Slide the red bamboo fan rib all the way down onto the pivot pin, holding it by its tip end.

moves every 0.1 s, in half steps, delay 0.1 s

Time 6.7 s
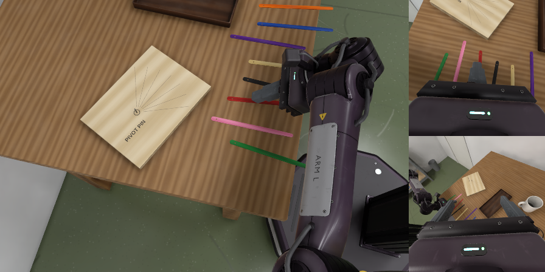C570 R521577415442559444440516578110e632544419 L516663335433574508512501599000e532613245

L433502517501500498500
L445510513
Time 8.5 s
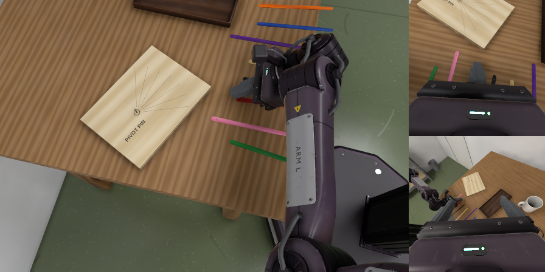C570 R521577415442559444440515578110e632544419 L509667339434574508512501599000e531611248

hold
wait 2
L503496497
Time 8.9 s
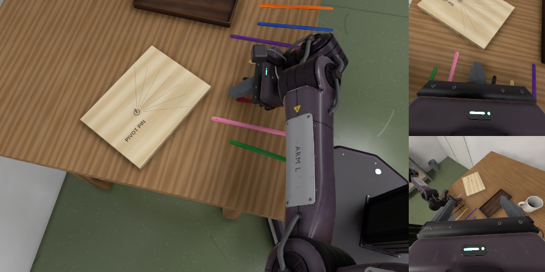C570 R521577415442559444440516578110e632544419 L509667339433574508512501599000e531611248

hold
L501498496
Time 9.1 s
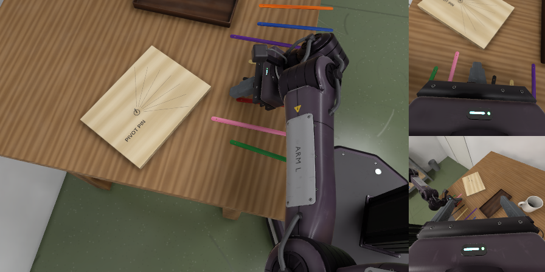C570 R521577415442559444440516578110e632544419 L509666339433574508512501599000e531611248

hold
hold
L517498496499500502518
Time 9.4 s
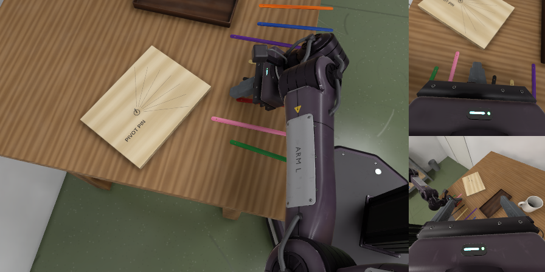C570 R521577415442559444440516578110e632544419 L509666339433574508512501599000e531612248

L537498493501500503500
L559496491502500505500
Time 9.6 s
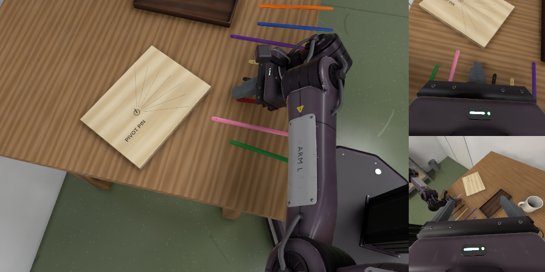C570 R521577415442559444440516578110e632544419 L513666338433574508512501599000e531612248

L574494488502500507500
L584492488501500509500
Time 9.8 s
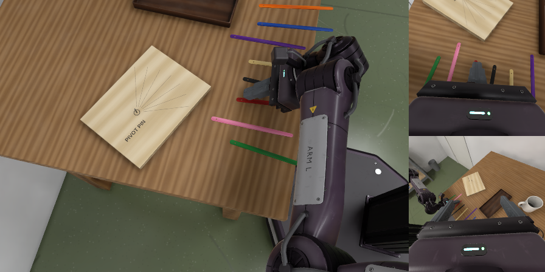C570 R521577415442559444440516578110e632544419 L519666338431572508512500599006e531612248

L589492488501500509500
L591494487503498510500
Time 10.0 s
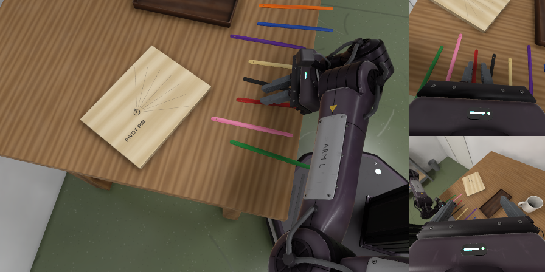C570 R521577415442559444440516578110e632544419 L531665336428569509513500599018e533613251

L591494487503498510500
L587494487501500509500e522506537
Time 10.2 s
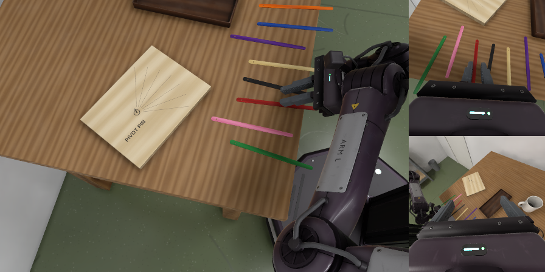C570 R521577415442559444440515578110e632544419 L541665335426566509512500599018e535614255

L578494488500500506500
L562496490
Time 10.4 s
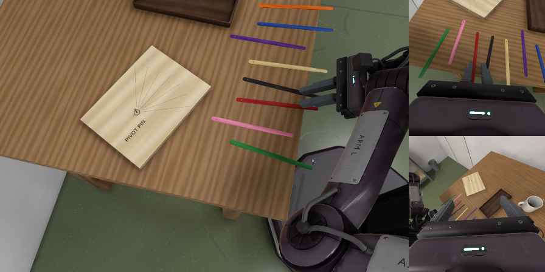C570 R521577415442559444440515578110e632544419 L549664334424564509512500599018e537614259

L548498493
L526498495
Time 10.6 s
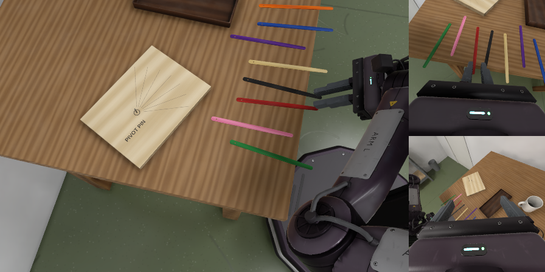C570 R521577415442559444440515578110e632544419 L555664334424564509512500599018e540615260

L508498497
hold
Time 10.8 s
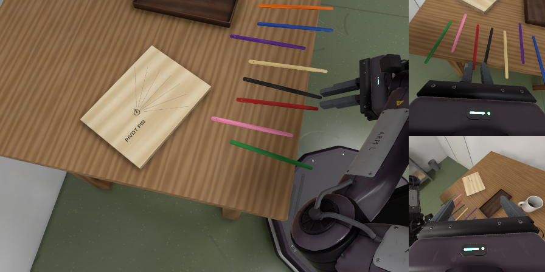C570 R521577415442559444440515578110e632544419 L556664333424564509512500599018e540616260

L501500498
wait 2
L492506493
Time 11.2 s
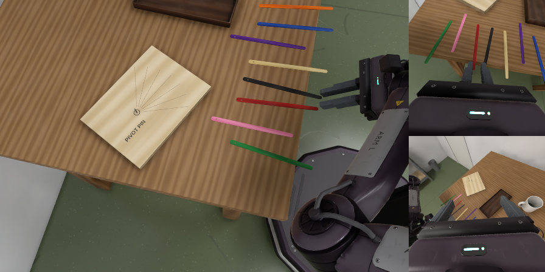C570 R521577415442559444440516578110e632544419 L556664333424564509512500599018e540616260

L480514490501502503500
L478524491501504503500
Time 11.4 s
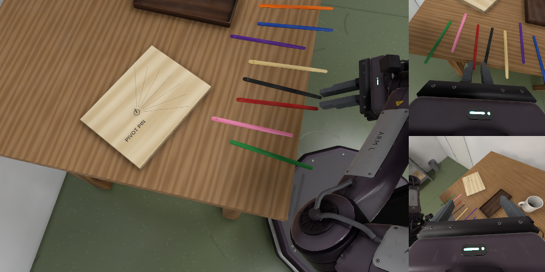C570 R521577415442559444440516578110e632544419 L554665333424564509512500599018e539615259

L483530495500504500500
L490526498
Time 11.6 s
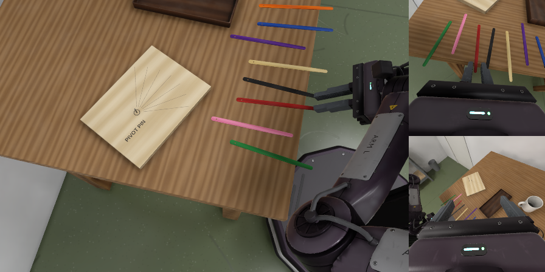C570 R521577415442559444440515578110e632544419 L552668332423563511514500599018e538614259

L496518499
L499510497
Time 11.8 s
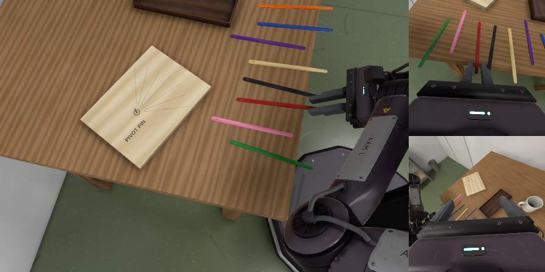C570 R521577415442559444440516578110e632544419 L551670332424564511514500599018e537614259

L501502498
hold
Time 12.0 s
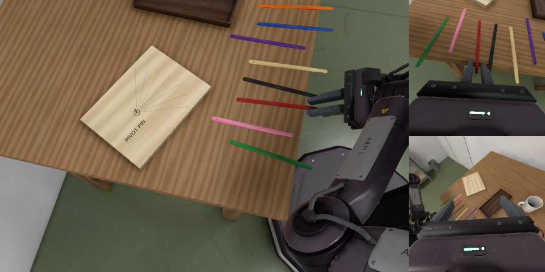C570 R521577415442559444440516578110e632544419 L551671332424564511514500599018e537614259

hold
L501498498500500500482
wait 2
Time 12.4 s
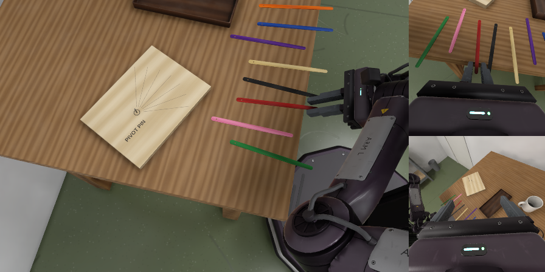C570 R521577415442559444440515578110e632544419 L551671332424564511514500599018e537614259

hold
hold
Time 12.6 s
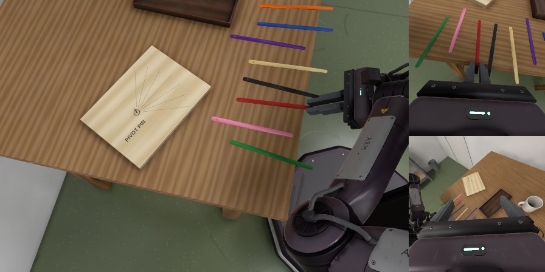C570 R521577415442559444440515578110e632544419 L551671332424564511514500599007e537614259

hold
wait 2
L501478498
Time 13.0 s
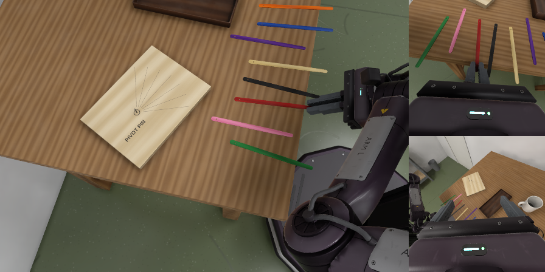C570 R521577415442559444440516578110e632544419 L551671332424564511514500599007e537614259

L497458497
L477444493
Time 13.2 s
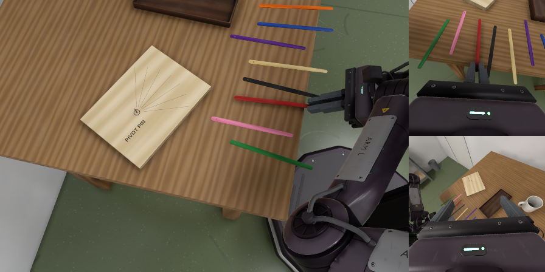C570 R521577415442559444440516578110e632544419 L550667332424564511514500599007e537614258

L451442487
L423462482
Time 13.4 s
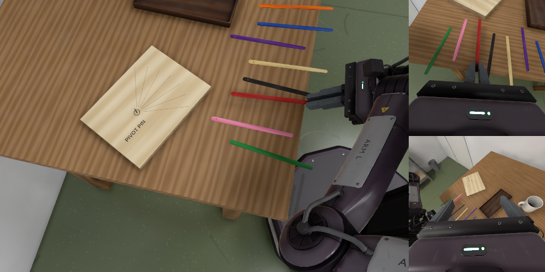C570 R521577415442559444440515578110e632544419 L545661331424564511514500599007e534613254

L403486479500500500500
L397498478
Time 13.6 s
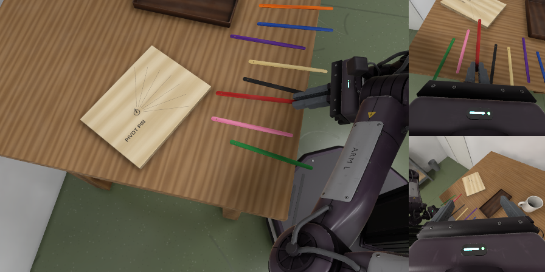C570 R521577415442559444440515578110e632544419 L535659329424564511514500599007e530611248

L397500478501500498500
L399498479
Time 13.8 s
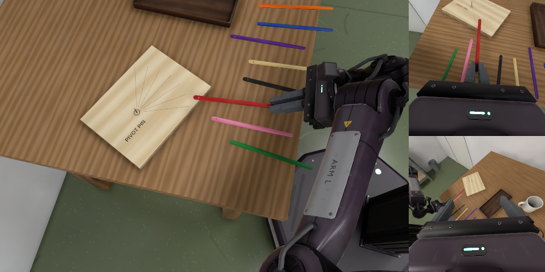C570 R521577415442559444440516578110e632544419 L523659327425565511514500599007e526608242

L401498478501500498500
L411502480
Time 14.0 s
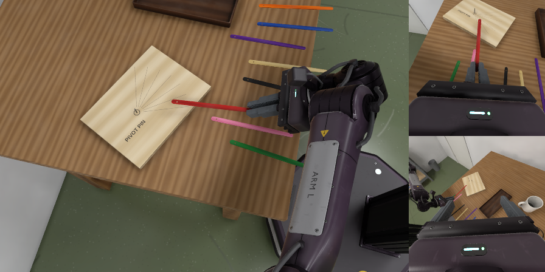C570 R521577415442559444440516578110e632544419 L512659325425565511514500599007e524605237

L419504481
L433506484
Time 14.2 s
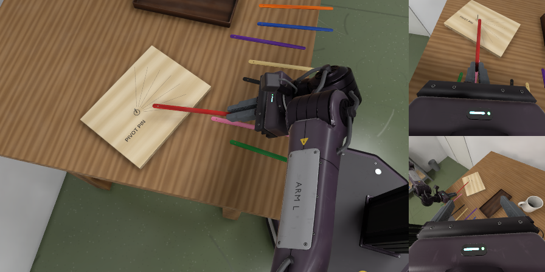C570 R521577415442559444440516578110e632544419 L503660323425565511514500599007e522602233

L449508488500500500500
L463508490
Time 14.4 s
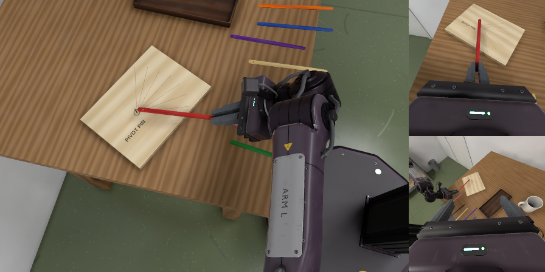C570 R521577415442559444440516578110e632544419 L497661322425566511514500599007e520600232

L475504492
L490502494
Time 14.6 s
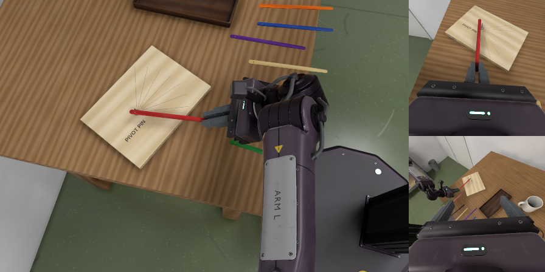C570 R521577415442559444440516578110e632544419 L494661321425566511514500599007e520599232

hold
L501498498
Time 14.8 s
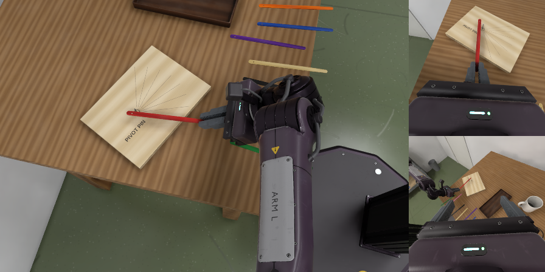C570 R521577415442559444440516578110e632544419 L493662321425566511514500599007e519599231

hold
hold
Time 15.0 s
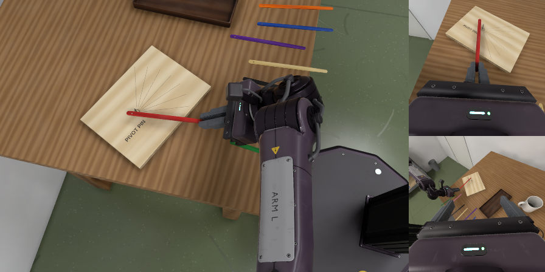C570 R521577415442559444440515578110e632544419 L493662321425566511514500599007e519599231

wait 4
L504498506
L506498513
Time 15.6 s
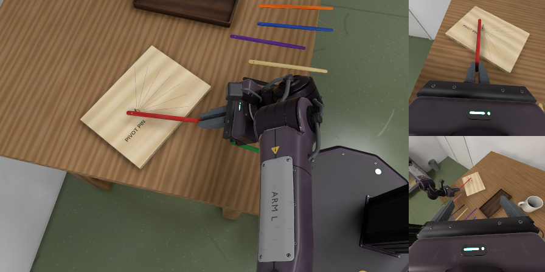C570 R521577415442559444440516578110e632544419 L493662321425566511514500599007e519599232

L506500511
L505502509
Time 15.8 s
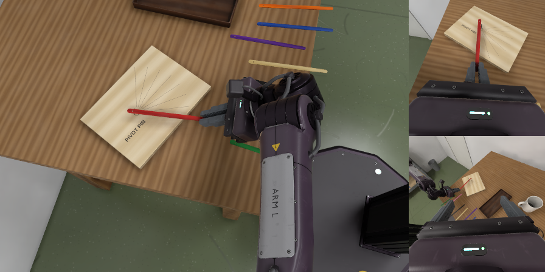C570 R521577415442559444440516578110e632544419 L494661323425566511514500599007e520600233

L503502503
L503504499
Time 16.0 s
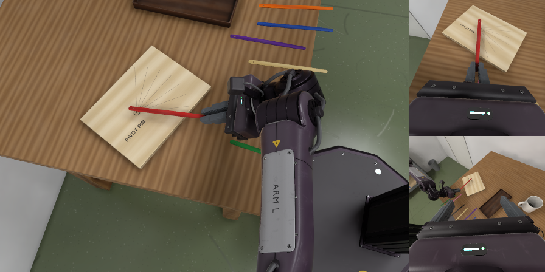C570 R521577415442559444440516578110e632544419 L494662324425566511514500599007e520600234

L503504497
L501506498
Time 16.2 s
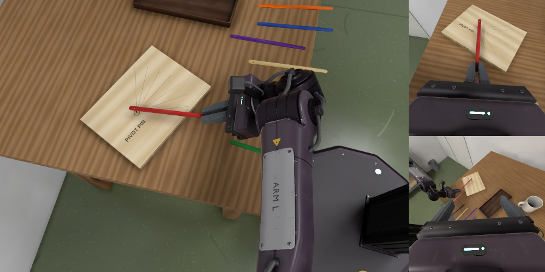C570 R521577415442559444440516578110e632544419 L494663324425566511514500599007e520600234

L501508498
L501508498
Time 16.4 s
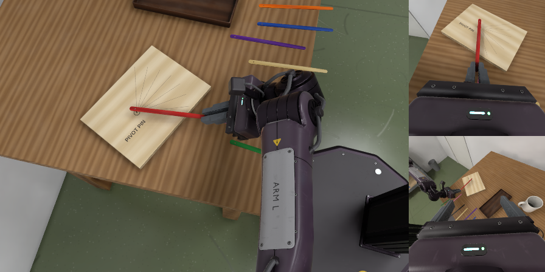C570 R521577415442559444440515578110e632544419 L494663324425565511514500599007e519599235

hold
hold
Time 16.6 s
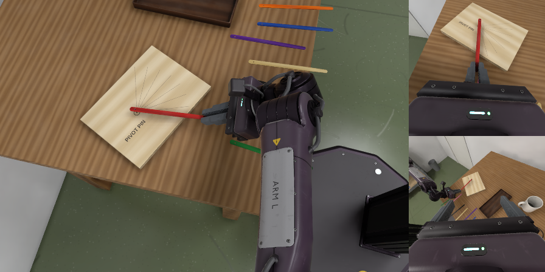C570 R521577415442559444440516578110e632544419 L494664324425565511514500599007e519599235

hold
L501504498
L501508498
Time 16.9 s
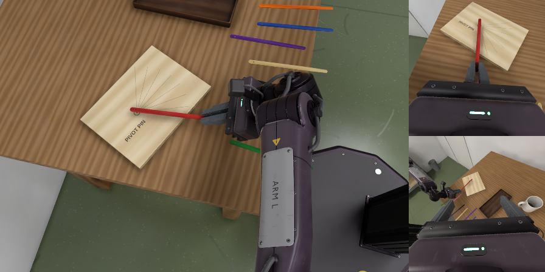C570 R521577415442559444440516578110e632544419 L494664324425566511514500599007e519599235

L503508499501500498500
L503508499
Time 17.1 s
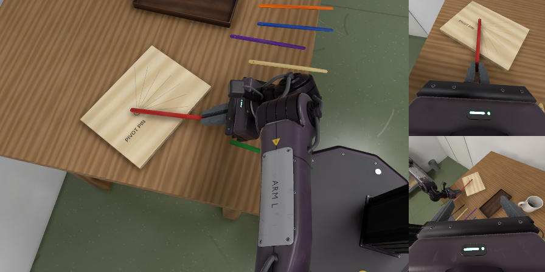C570 R521577415442559444440516578110e632544419 L494666324425566511514500599007e519599235

L501510496
L501506496498500499500
